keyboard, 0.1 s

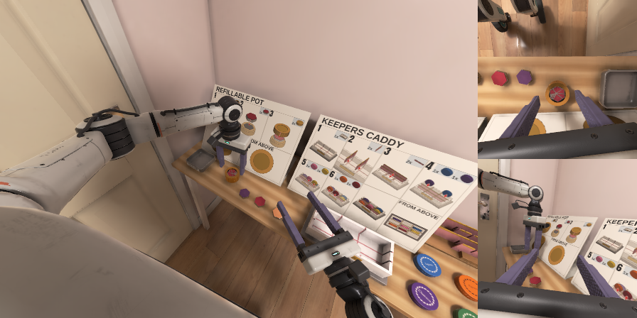R 166 450 255, -32 0 95, 95 0 32, 90. L -27 527 450, 0 100 0, -90 0 45, 80. Base. Camera 592, 0 73 69, 100 0 0

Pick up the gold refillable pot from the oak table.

L> f9 x2
